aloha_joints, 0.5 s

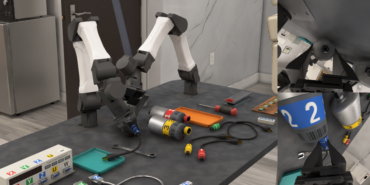R joints -17 -15 142 30 62 24, 306 -276 44, 46 35 -82, 45 70 55, 21. L joints 84 25 109 -1 118 48, 162 -196 34, 54 -59 -60, 52 79 -32, 65. Camera 1443 -1304 661, -70 65 -30, 68 74 -1
[1.471, 0.430, 1.902, -0.009, 2.064, 0.833, 0.87, -0.301, -0.259, 2.483, 0.531, 1.086, 0.426, 0.27]

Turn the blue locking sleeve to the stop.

[1.471, 0.430, 1.903, -0.010, 2.064, 0.834, 0.73, -0.043, -0.142, 2.268, 0.768, 1.498, 0.554, 0.14]
